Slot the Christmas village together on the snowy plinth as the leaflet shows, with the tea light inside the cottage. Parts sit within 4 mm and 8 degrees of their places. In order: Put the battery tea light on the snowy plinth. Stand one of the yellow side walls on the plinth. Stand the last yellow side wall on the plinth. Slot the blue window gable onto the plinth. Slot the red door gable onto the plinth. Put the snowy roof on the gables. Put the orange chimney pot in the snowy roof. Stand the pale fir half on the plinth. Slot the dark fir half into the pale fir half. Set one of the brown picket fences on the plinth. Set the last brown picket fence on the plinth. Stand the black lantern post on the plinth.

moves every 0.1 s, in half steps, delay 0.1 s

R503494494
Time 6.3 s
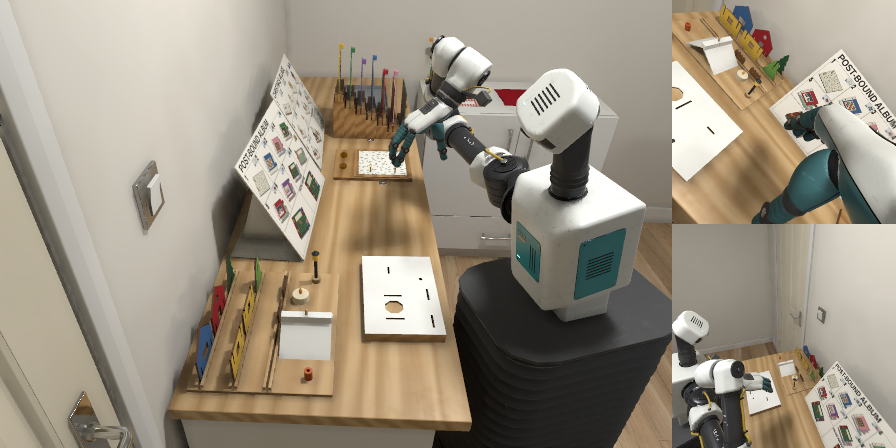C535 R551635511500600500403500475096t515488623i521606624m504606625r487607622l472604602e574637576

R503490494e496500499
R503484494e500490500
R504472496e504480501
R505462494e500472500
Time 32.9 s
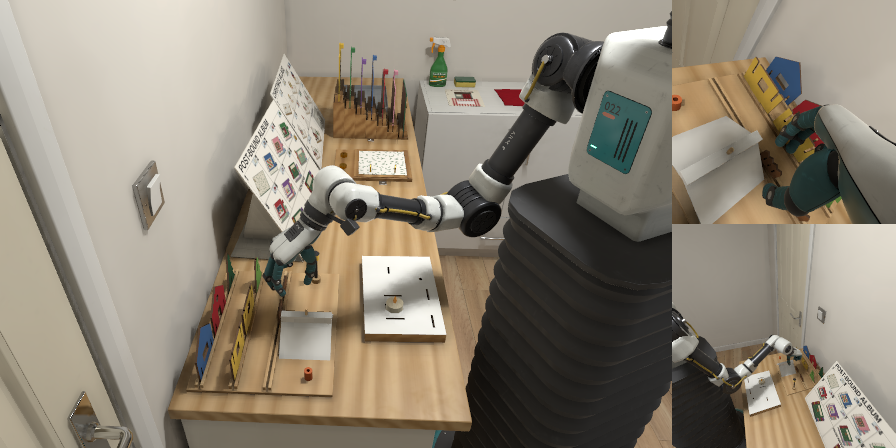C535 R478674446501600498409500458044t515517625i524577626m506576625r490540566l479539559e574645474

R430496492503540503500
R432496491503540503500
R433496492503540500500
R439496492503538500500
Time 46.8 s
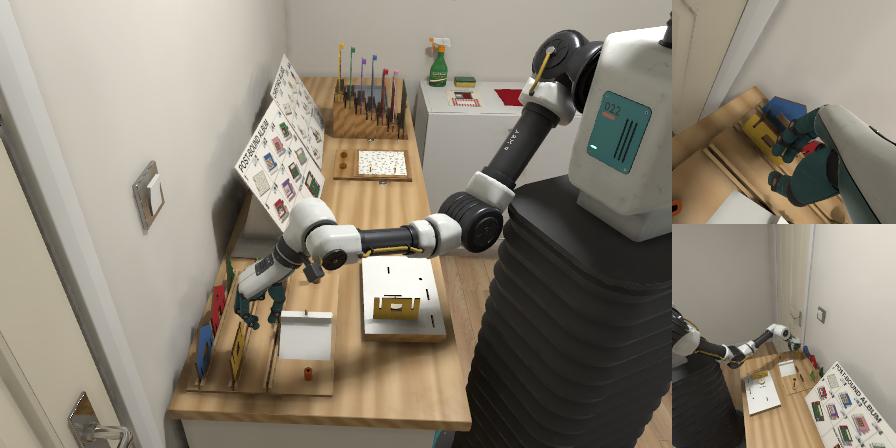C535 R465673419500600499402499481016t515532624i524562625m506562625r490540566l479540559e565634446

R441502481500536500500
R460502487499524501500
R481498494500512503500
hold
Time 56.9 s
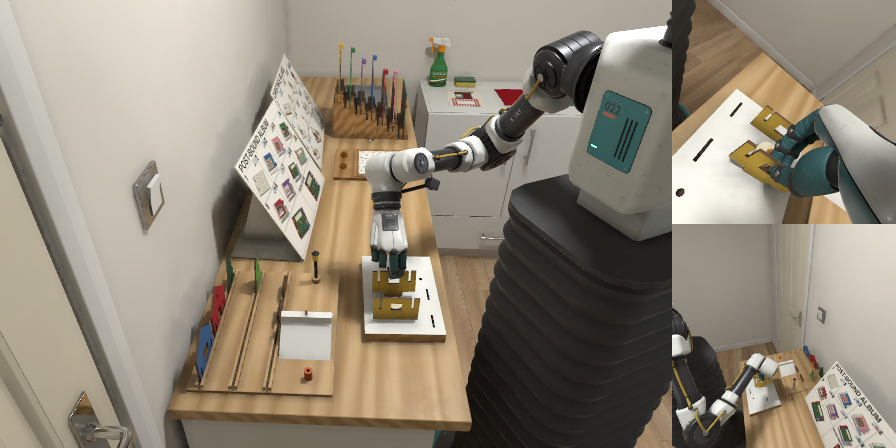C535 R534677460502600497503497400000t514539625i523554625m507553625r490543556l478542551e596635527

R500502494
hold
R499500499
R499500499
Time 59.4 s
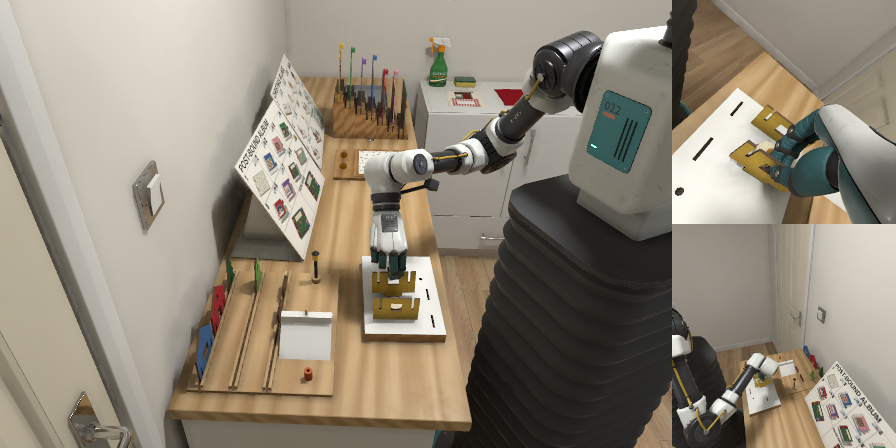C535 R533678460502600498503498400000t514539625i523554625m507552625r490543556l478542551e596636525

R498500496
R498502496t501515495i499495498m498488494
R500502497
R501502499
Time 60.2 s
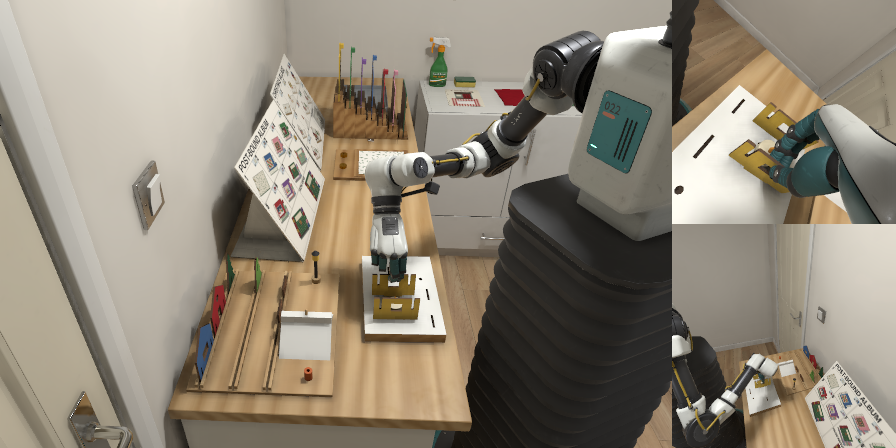C535 R533680460500600498504498400000t515538625i523554625m508552625r490543556l478542551e598637524

R504504498500500503500
hold
R500500497
R500500497
hold
R500498497
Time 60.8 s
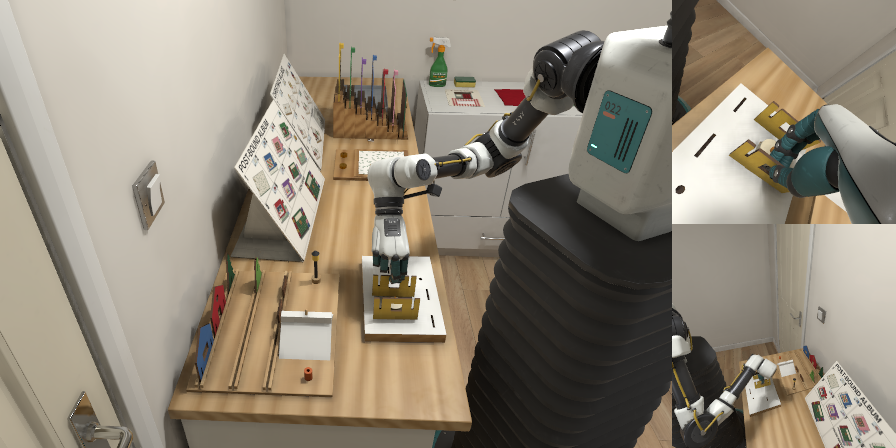C535 R534681460499600498504498400000t515538625i523554625m508552625r490543556l478542551e599637524

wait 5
Rt500510497i500498499m498493496
Rt500502500i500499500m499499500
Rt500498500i500502500m500502500
Rt500496500i500504500m501504500
Rt500493499i500508500m501510499r500499501l500499501
Rt500493499i500508500m499510499r500500503
Rt500496499i500504500m499507500r500499505l500499504
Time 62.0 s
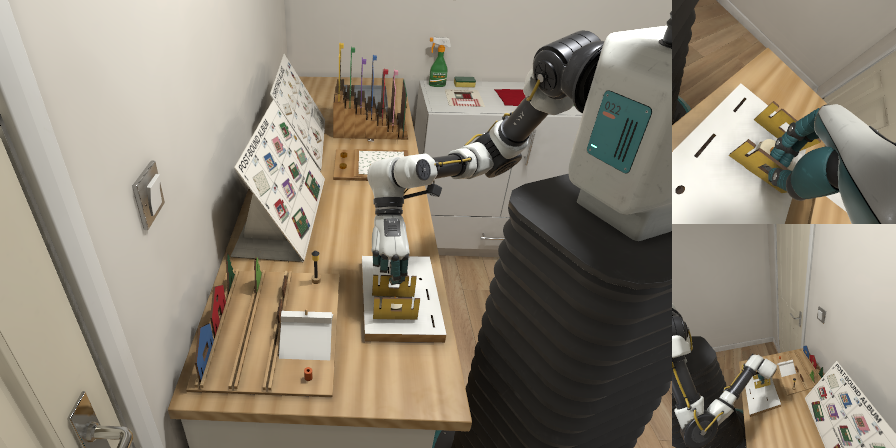C535 R534681460499600498504498400008t515534625i524558625m509556625r490543556l478541551e599637524

Rt500499500m498502501r500497505
R500488497t500501500r500498506l501499506
R499466499r500500503
R490450502500506500500r500501503l501499504
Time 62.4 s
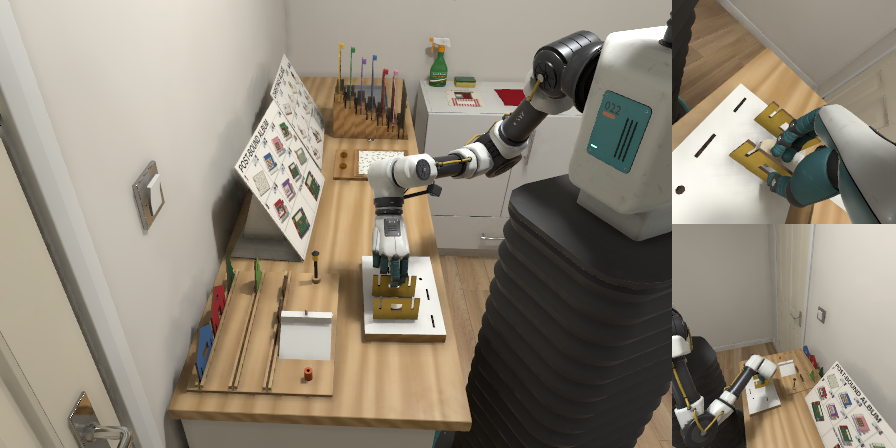C535 R534680460499600498504498400017t515530624i524562625m507563626r490540562l478540555e599637524

R471448508500518500500r500500502
R451462511500530500500
R440480515500536500500
R438496516500538500500
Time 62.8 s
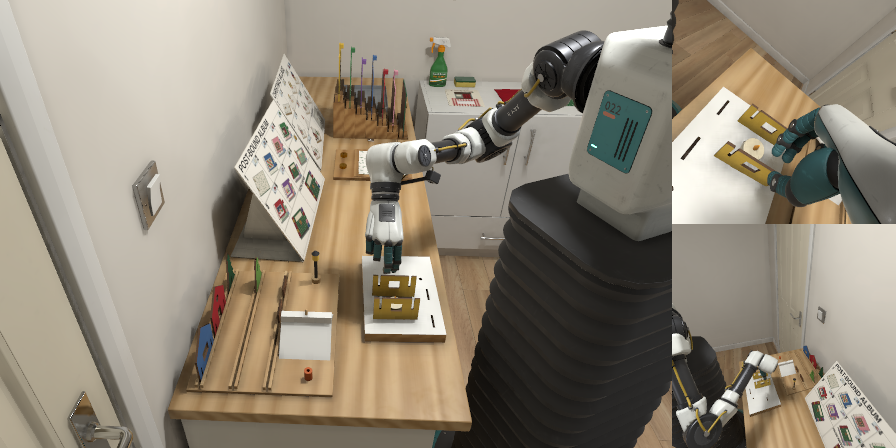C535 R529672461498600498494498400016t515531624i524562625m507563626r490541565l479539559e593630531

R438506516500540500500
R440510515500538500500
R445514514500534500500
R456512511501528501500
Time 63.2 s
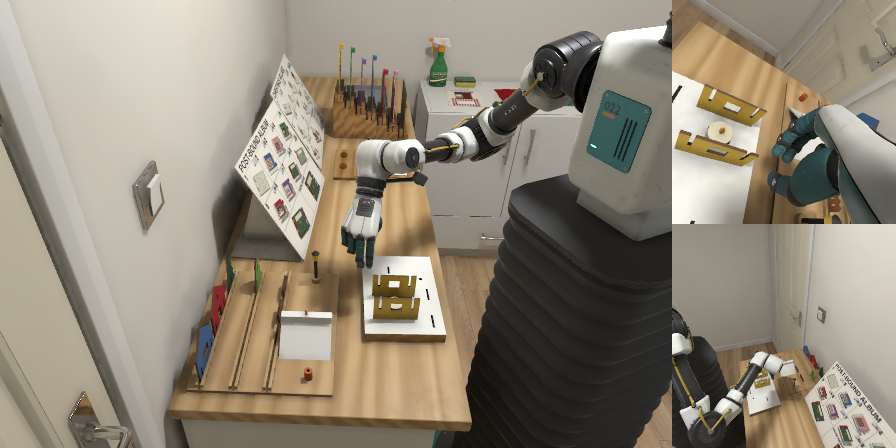C535 R517672465499600498469498405016t515531624i524562625m507563626r490541566l479539559e591631530

R475506506
hold
hold
hold
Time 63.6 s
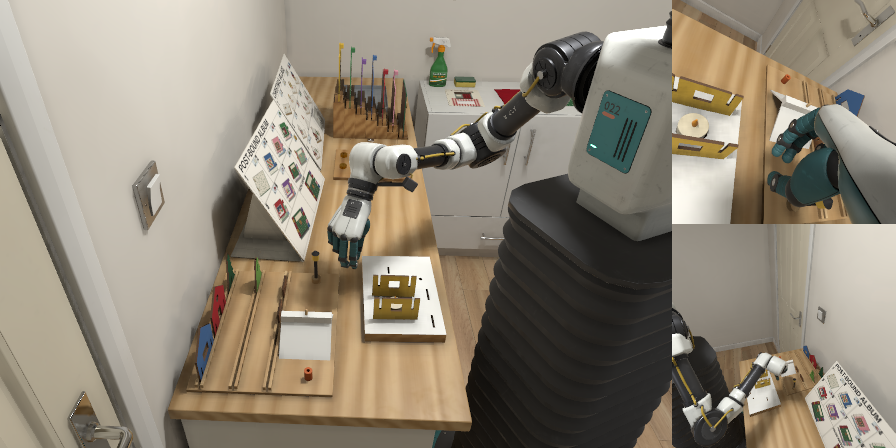C535 R511674467498600499457498410016t515531624i524562625m507563626r490541566l479539559e590633527

R501498499500500500500
hold
R500498497 B502503508
B506510523
Ri500501500 B510519541
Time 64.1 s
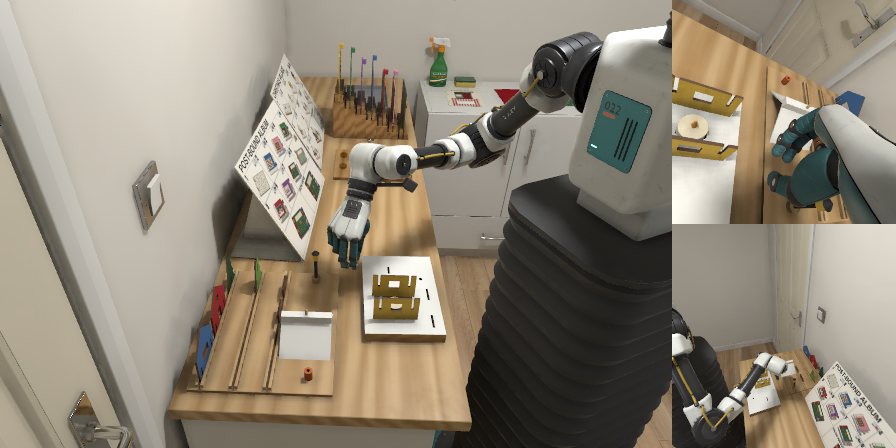C535 R511674465498600498459497409016t515531624i524562625m507563626r490541566l479539559e590633527

B513526556
B515529563
B515529564
B514526556
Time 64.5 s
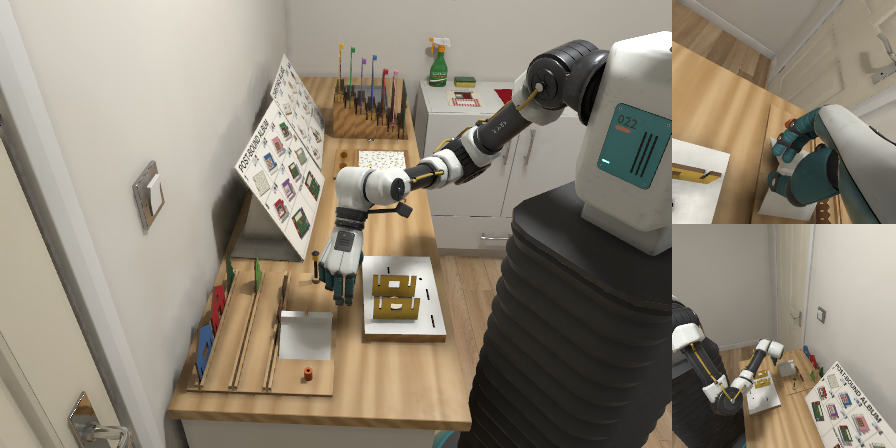C535 R507674433498600498474498404017t515531624i524563625m507563626r490541566l479539559e577634509

B510520543
B506511524
hold
hold
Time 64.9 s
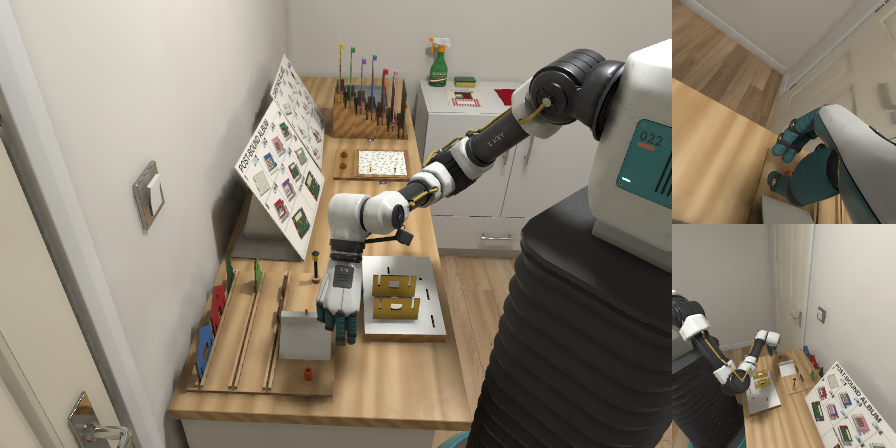C535 R507674413499600499484498401017t515531624i524563625m507563626r490541566l479539559e567633494

hold
hold
hold
hold
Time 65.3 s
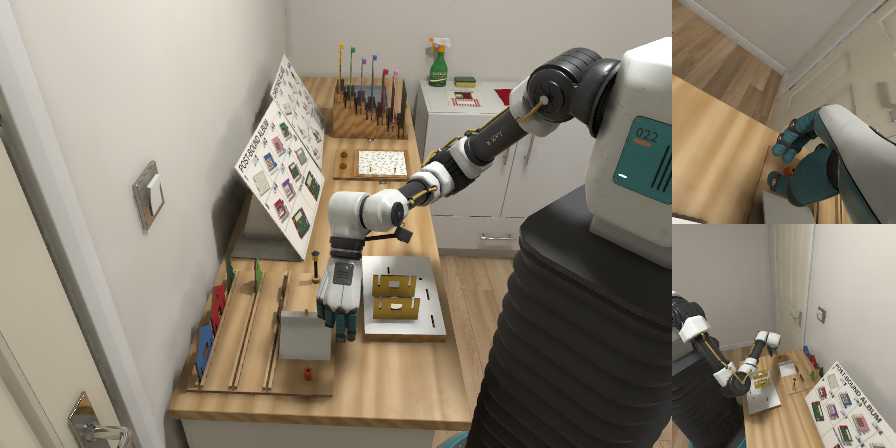C535 R507674414499600498484498401017t515531624i524563625m507563626r490541566l479539559e567633493

hold
hold
hold
hold
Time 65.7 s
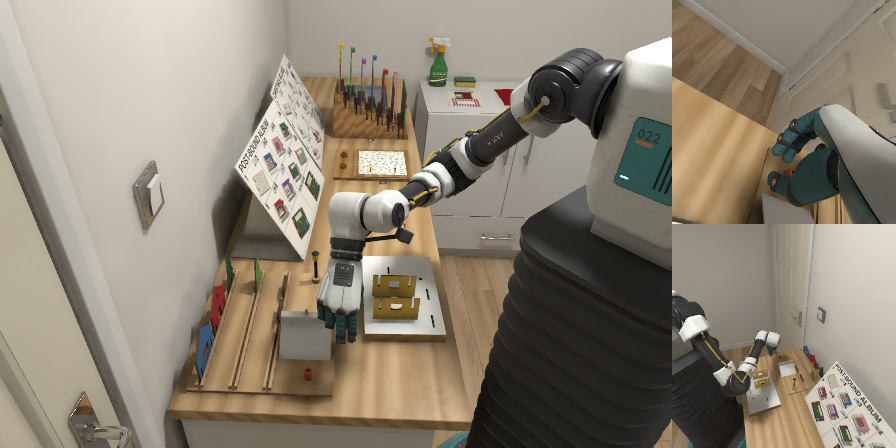C535 R507674414499600498484498401017t515531624i524563625m507563626r490541566l479539559e567633493

R497498497500502500500t500499500m500501500
R479496496500514500500
R456494497500526500500
R441492499500536500500
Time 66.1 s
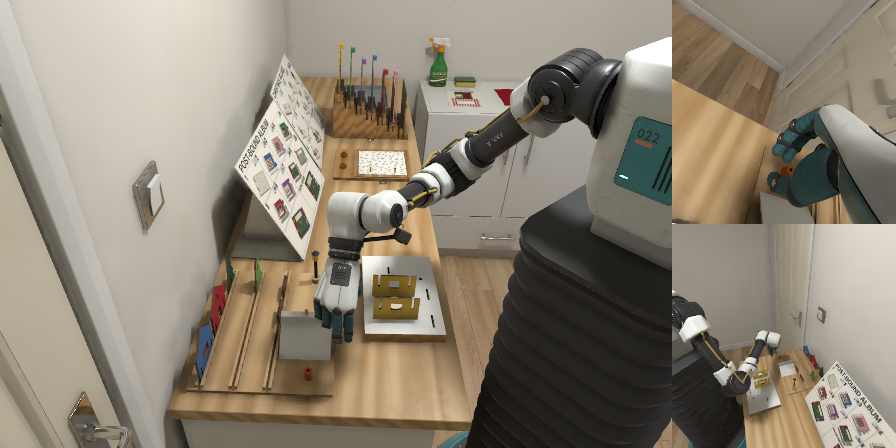C535 R504674414499600498478498402018t515530624i524563625m507563626r490541566l479539559e567633493

R434494501500540500500
R432494499501540501500
R432494499501540501500
R434492501500540500500
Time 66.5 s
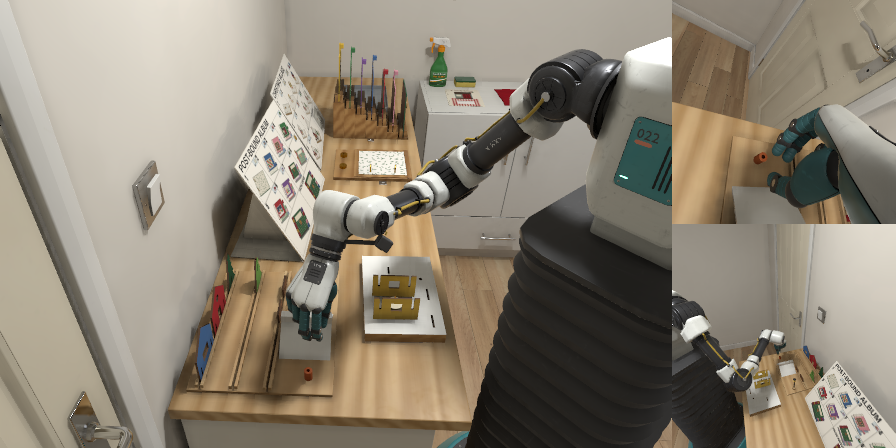C535 R492673414498600498454498411018t515530624i524563625m507564626r490541566l479539559e564636487

R434492501500542500500
R434492501501542501500
R435494499501540501500
R434492501501540501500
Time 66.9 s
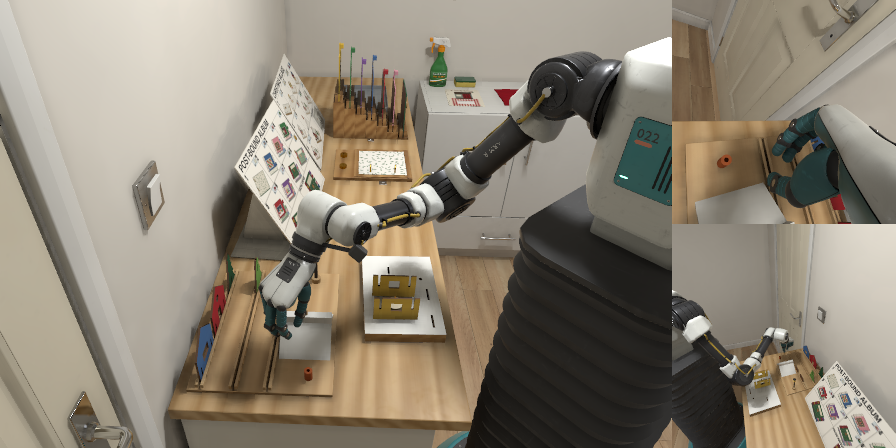C535 R478672415499600499432498427018t515530624i524563625m507564626r490541566l479539559e561639478

R434492501500540500500
R434492501500540500500
R435492499501540501500
R435492499501540501500
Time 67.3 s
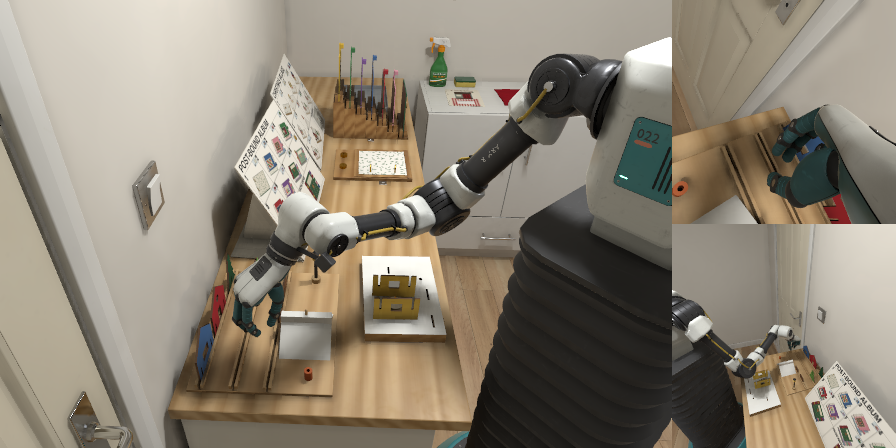C535 R465671415499600499415499447018t515530624i524563625m507564626r490541566l479539559e556640467

R435492499501542501500
R435492502501540501500
R435492499501540501500
R434492501500540500500
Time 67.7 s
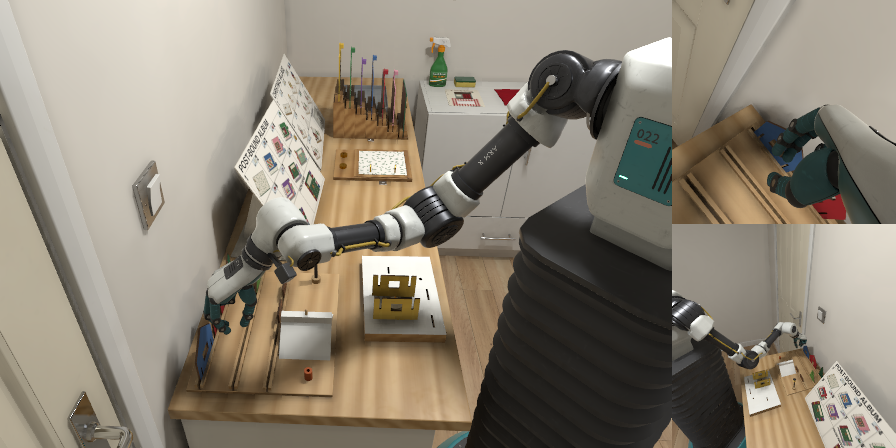C535 R452671415499600500404499472018t515530624i524563625m507564626r490541566l479539559e550638454

R436492501500540500500
R438492502501538501500
R446492502501534501500
R466492501500522503500
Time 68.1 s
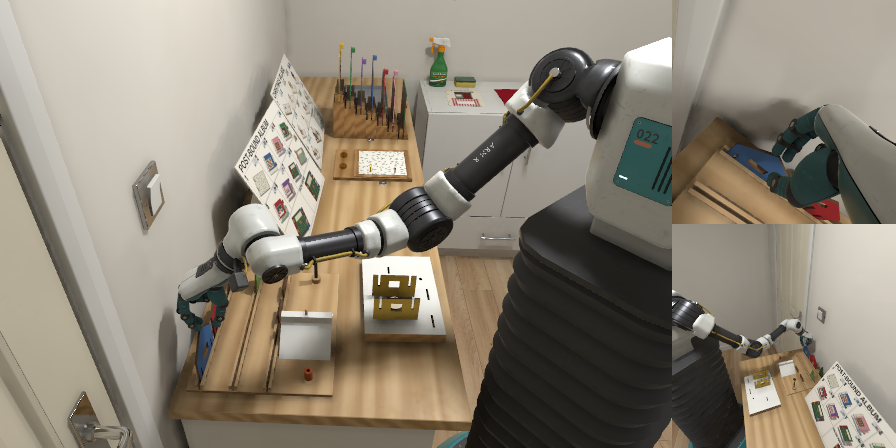C535 R439670415500600500400500497018t515530624i524563625m507564626r490541566l479539559e542631443

hold
hold
hold
hold
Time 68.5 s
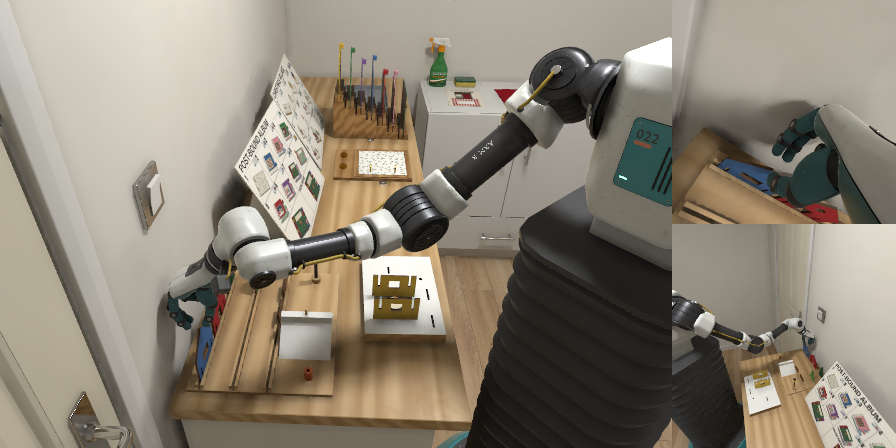C535 R436670416499600500400499504018t515530624i524563625m507564626r490541566l479539559e538627438

hold
hold
R506494500
hold
hold
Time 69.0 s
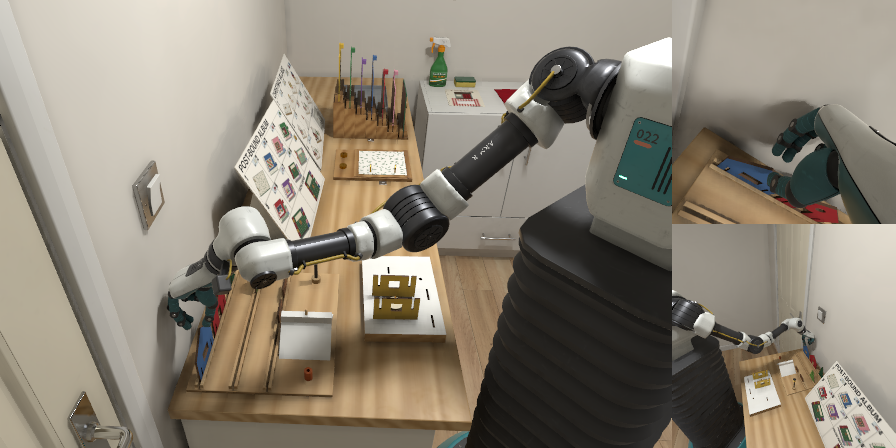C535 R436669415499600500400499504018t515530624i524563625m507564626r490541566l479539559e539628438

hold
hold
R503508500501500499500
R504522501
R504540501
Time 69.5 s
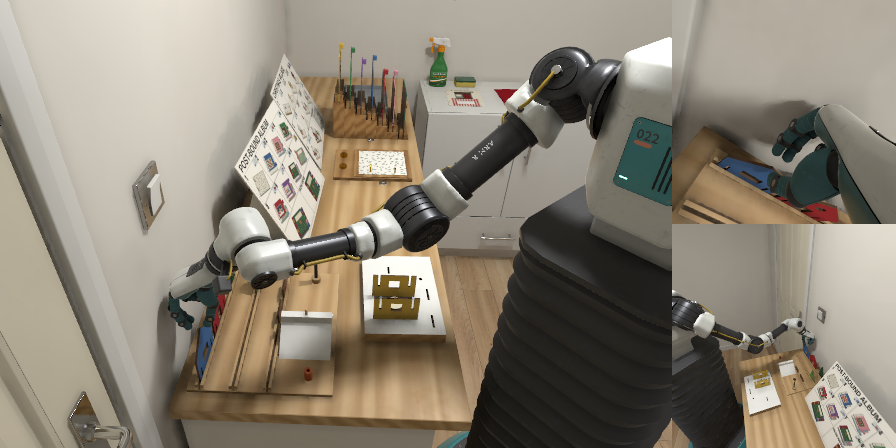C535 R437671416499600500400499504018t515530624i524563625m507564626r490541566l479539559e539628439

R503550500500502500500
R503550500
R504540498
R503528500
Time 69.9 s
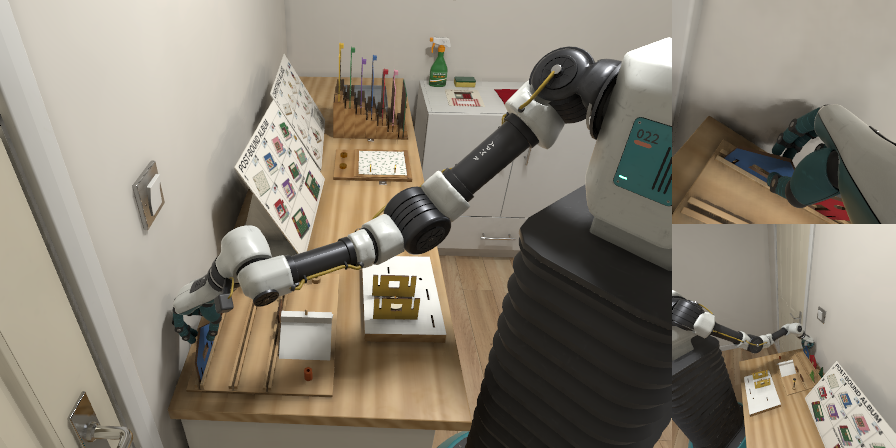C535 R437680416500600500400500505018t515530624i524563625m507564626r490541566l479539559e539628437

R504520498
R503508500
hold
hold
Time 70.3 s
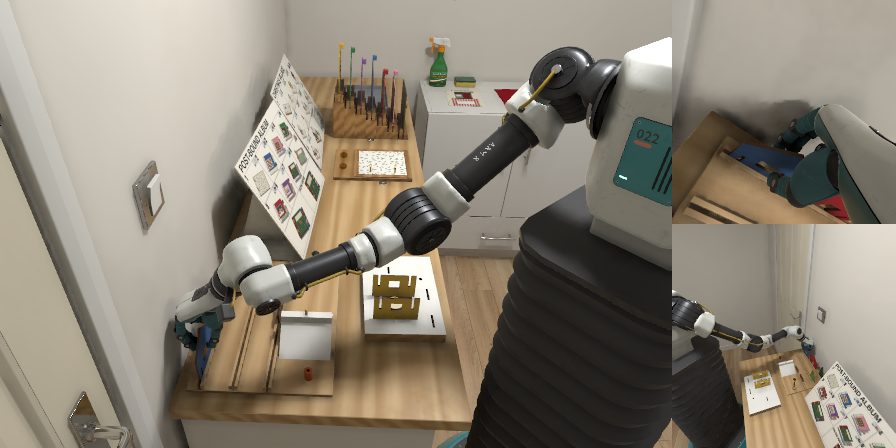C535 R437684416500600500400500505018t515530624i524563625m507564626r490541566l479539559e539627436

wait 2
Rt500505500i500496500m500494500
hold
Rt500505500i500496500m500494499
Rt500505500i500496500m500494499
Rt500504500i500496500m500494500
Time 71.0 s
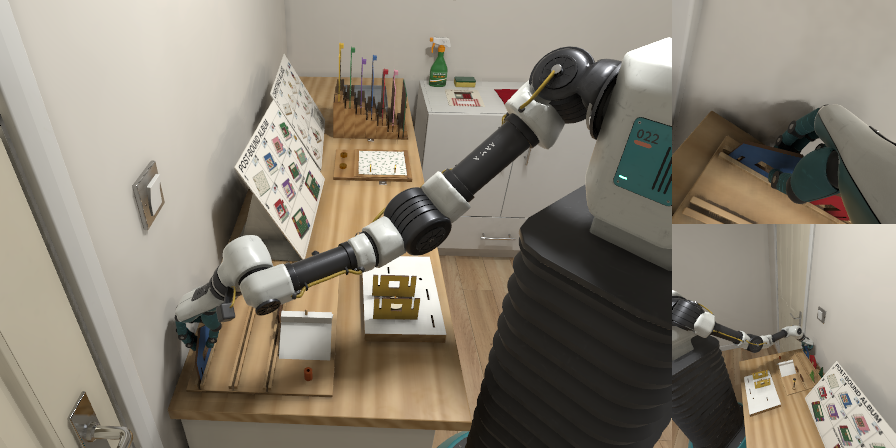C535 R437684416500600500400500505009t515535624i524559625m507558626r490541566l479539559e539627436

Rt500504500i500496500
Rt500501500i500495500m499500500
Rt500500499i500495500
Rt500504499i499500500m499497499
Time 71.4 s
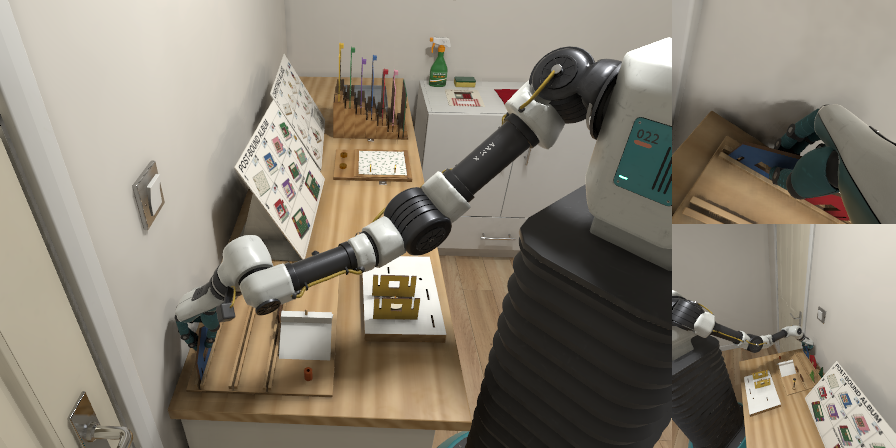C535 R437684416500600500400500505002t515537625i524554625m507554626r490541566l479539559e539627436

Rt501511497i499498499m500494498r500500499l500500499
Rt501517495i498496498m500491497r500500497l501500497
Rt501517494i499493497m500491496
R504492498m499490495r500500497
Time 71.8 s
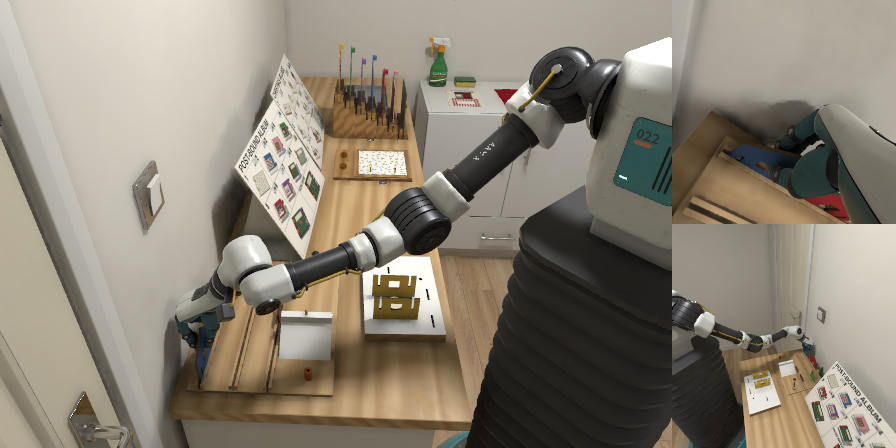C535 R437684416500600500400500505000t515539624i523554626m507554626r490541565l479539558e539627436

R506472500r500500497l501501498
R513448501500498500500l500500498
R530432506499496501500r500500497l500500498
R554430510499492501500l500500498
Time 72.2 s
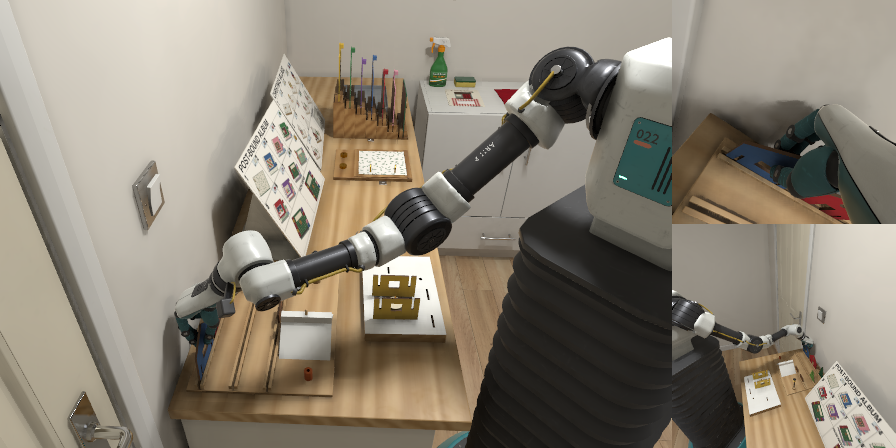C535 R437680416500600500400500504000t515539624i524553625m507553626r490541561l479540555e540628437

R574434515501490501500i498493497r500501497l500501498
R590434516501488501500
R597442517500488500500
R598446518500488500500m499490495r500501498l500501499
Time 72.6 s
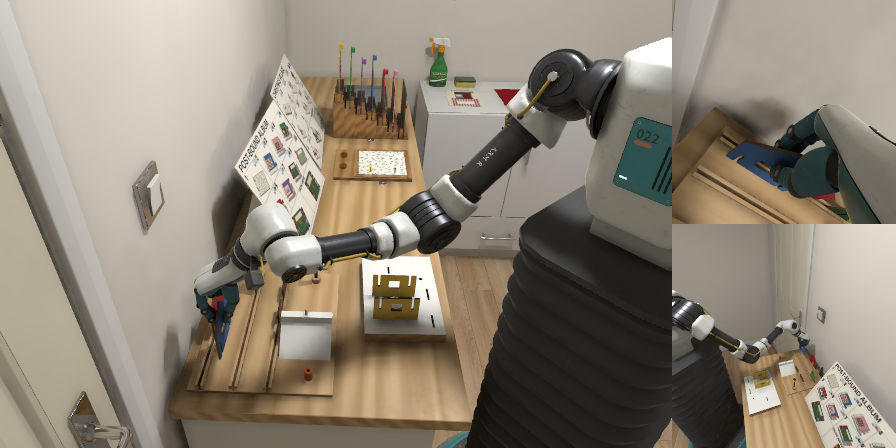C535 R449668418498600501400498499000t515539624i524553625m507553626r490541558l479540553e548637449

R588456517500490500500
R573466513500490500500
R547478506
R523488502
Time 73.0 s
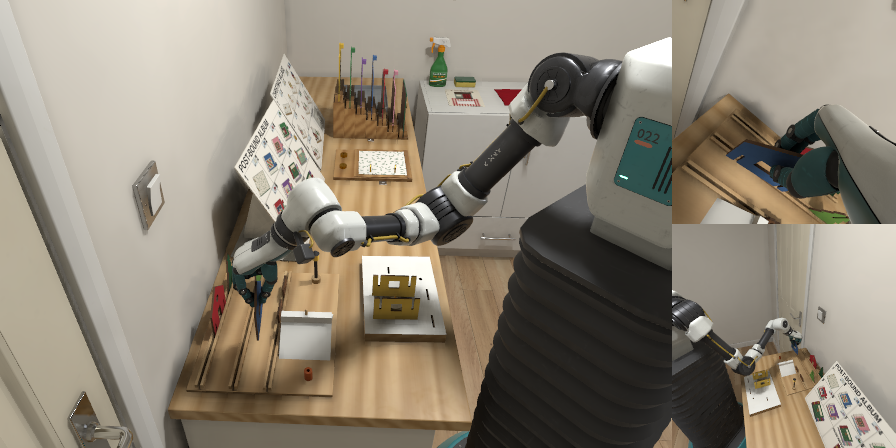C535 R466660421497600500400497492000t515539624i524553625m507553626r490542556l478541552e557641462

hold
hold
hold
hold
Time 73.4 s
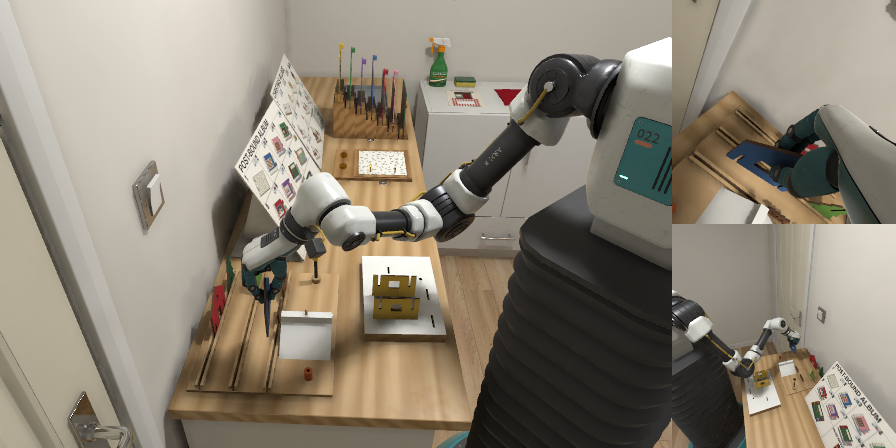C535 R469659422497600500401497490000t515539624i524553625m507553626r490542556l478541552e558641464

hold
B499503494
B495509480
B491518462
B488525446
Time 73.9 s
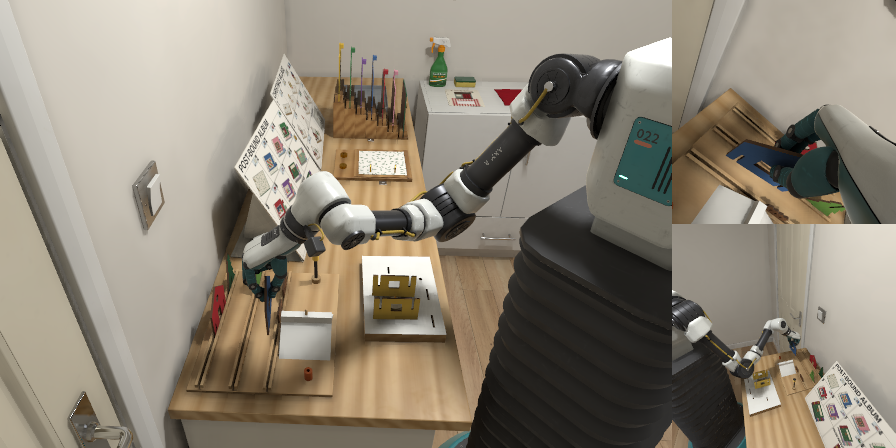C535 R469659425498600500400498492000t516539624i524553625m507553626r490542556l478541552e560641464

B487530437
B486531435
Rt502515494i498494497m498489494r499501499l500501499 B487528441
B490521455
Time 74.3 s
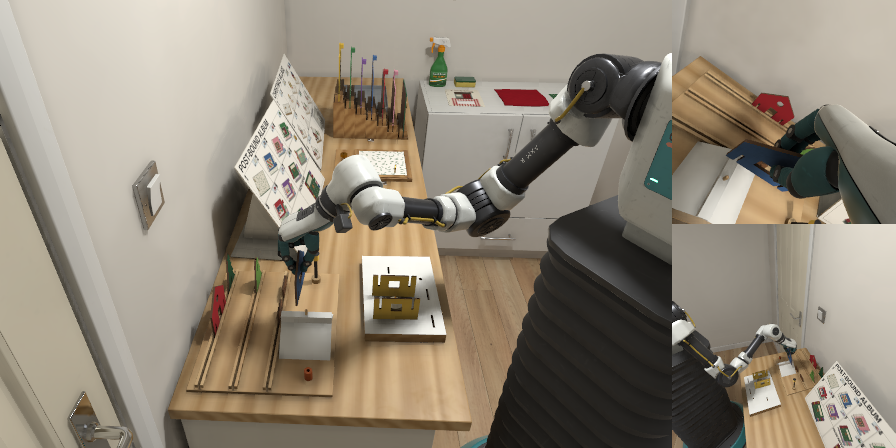C535 R485658444497600501400497509000t516539624i524553625m507553626r490542556l478541552e580642468

B495512473
hold
Ri499493498m500491496
hold
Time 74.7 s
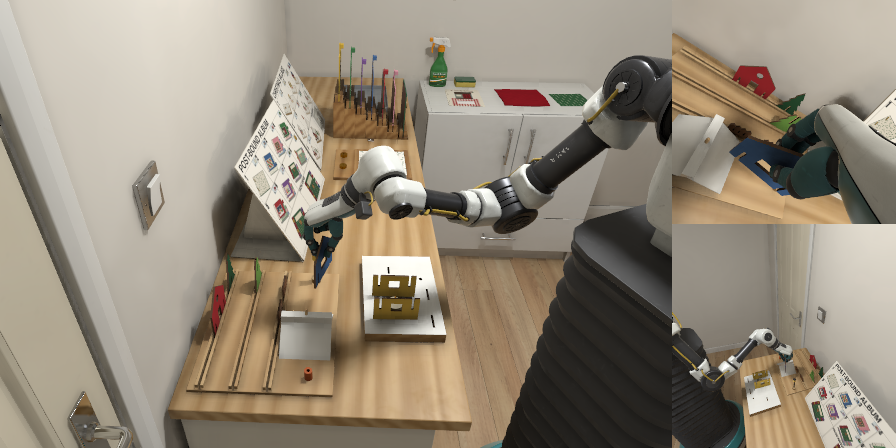C535 R494658454497600501402497518000t516539624i523554625m506552625r489543556l478542551e591641470

hold
hold
R525490494501498501500m498490494
R547488494501494501500
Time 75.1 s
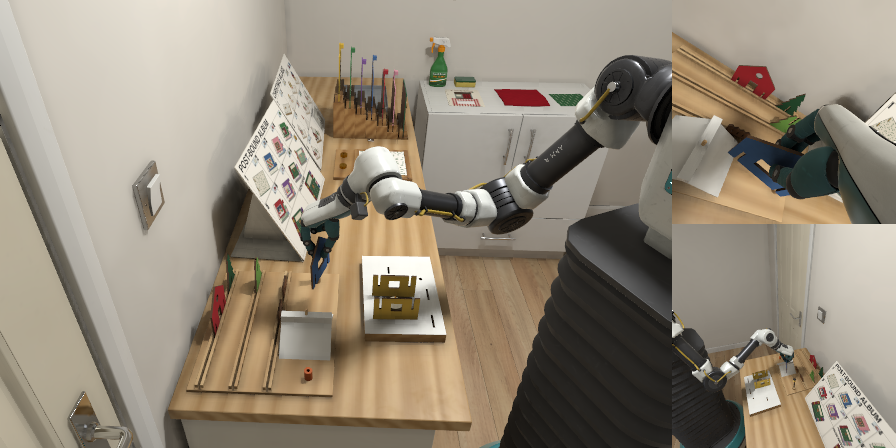C535 R493659454498600501402497518000t517539624i524554625m507552626r489543556l478542551e590641470

R572486493500492500500
R586484493499490501500
R597488490500488503500t500515494m500492495
R601494488500486503500
